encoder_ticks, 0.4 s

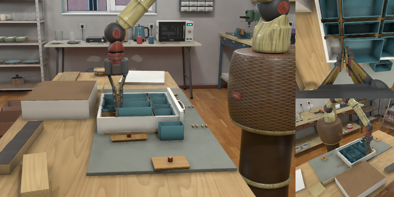R joints 6 46 28 63 1 45 -78, 729 -72 123, -2 1 -100, -95 32 3, 2. Torso joints 364. Base. Camera 1141 1201 509, -38 -89 -27, -92 39 0
2118,2566,2367,2762,2058,2557,1159,2,364,0,0,2048

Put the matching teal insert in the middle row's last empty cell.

2117,2577,2367,2755,2058,2553,1159,0,364,0,0,2048
